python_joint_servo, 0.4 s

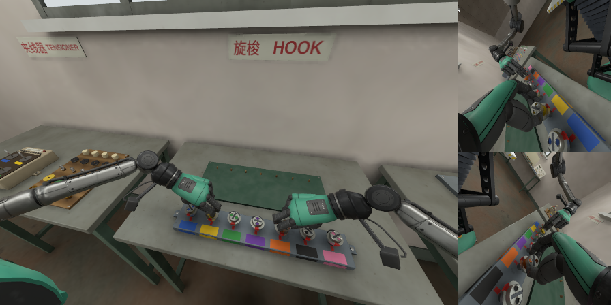R joints 33 57 -43 118 99 -59 -70, 377 -84 83, 18 27 -95, -24 94 22, 23, tips 15 28 124, 24 65 125, 6 67 125, -10 43 56, -22 42 51. L joints 40 71 -51 116 116 -55 -84, 378 150 84, 18 -27 -95, 24 95 -22, 23, tips 15 -28 124, 23 -66 125, 6 -67 125, -11 -43 56, -22 -42 51. Torso joints 278. Base. Camera 126 19 525, 76 18 -62, 21 -98 -2
right.servo_j([0.580, 0.992, -0.749, 2.067, 1.723, -1.034, -1.223])
right.gripper.move(0.023)
right.move_thumb(0.015, 0.028, 0.124)
right.move_index(0.024, 0.065, 0.125)
right.move_middle(0.006, 0.067, 0.125)
right.move_ring(-0.010, 0.043, 0.056)
right.move_little(-0.022, 0.042, 0.051)
left.servo_j([0.697, 1.236, -0.894, 2.031, 2.019, -0.964, -1.465])
left.gripper.move(0.023)
left.move_thumb(0.015, -0.028, 0.124)
left.move_index(0.023, -0.066, 0.125)
left.move_middle(0.006, -0.067, 0.125)
left.move_ring(-0.011, -0.043, 0.056)
left.move_little(-0.022, -0.042, 0.051)
torso.move(0.278)
base.move(0.000, 0.000, 0.000)

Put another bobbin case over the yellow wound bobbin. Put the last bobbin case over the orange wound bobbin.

right.servo_j([0.607, 0.947, -0.781, 2.026, 1.688, -1.060, -1.199])
right.gripper.move(0.008)
right.move_thumb(0.015, 0.036, 0.122)
right.move_index(0.023, 0.062, 0.124)
right.move_middle(0.006, 0.062, 0.123)
left.servo_j([0.709, 1.191, -0.915, 2.004, 1.972, -0.975, -1.435])
left.gripper.move(0.008)
left.move_thumb(0.016, -0.040, 0.121)
left.move_index(0.023, -0.060, 0.124)
left.move_middle(0.006, -0.061, 0.123)
left.move_ring(-0.011, -0.043, 0.055)
